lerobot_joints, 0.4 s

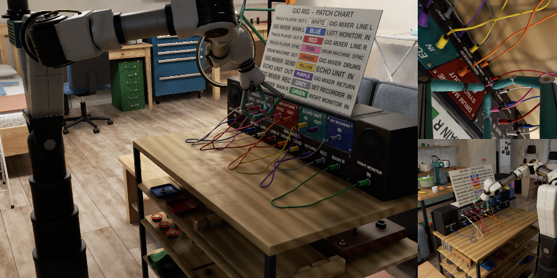R joints 104 34 -121 103 67 -56 -37, 716 -134 121, 45 0 -89, -39 90 -19, 19, tips 0 -14 168, 17 10 169, -13 7 167. Torso joints 411. Base. Camera -212 -1421 569, 45 84 -31, 88 -48 -2
{"j1.pos": 104.1, "j2.pos": 34.2, "j3.pos": -121.1, "j4.pos": 102.6, "j5.pos": 66.8, "j6.pos": -56.1, "j7.pos": -37.1, "grip.pos": 11, "thumb_x.pos": 0.0, "thumb_y.pos": -14.3, "thumb_z.pos": 167.6, "index_x.pos": 16.7, "index_y.pos": 9.6, "index_z.pos": 168.7, "middle_x.pos": -13.0, "middle_y.pos": 7.2, "middle_z.pos": 167.3, "t1.pos": 410.9, "forward.pos": 0.0, "left.pos": 0.0, "turn_left.pos": 0.0}

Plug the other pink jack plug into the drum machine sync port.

{"j1.pos": 111.9, "j2.pos": 38.4, "j3.pos": -119.6, "j4.pos": 113.6, "j5.pos": 73.5, "j6.pos": -62.4, "j7.pos": -35.9, "grip.pos": 9, "thumb_x.pos": 0.0, "thumb_y.pos": -14.8, "thumb_z.pos": 166.9, "index_x.pos": 12.7, "index_y.pos": 7.6, "index_z.pos": 167.7, "middle_x.pos": -12.7, "middle_y.pos": 7.4, "middle_z.pos": 166.8, "t1.pos": 410.1, "forward.pos": 0.0, "left.pos": -0.1, "turn_left.pos": 0.0}
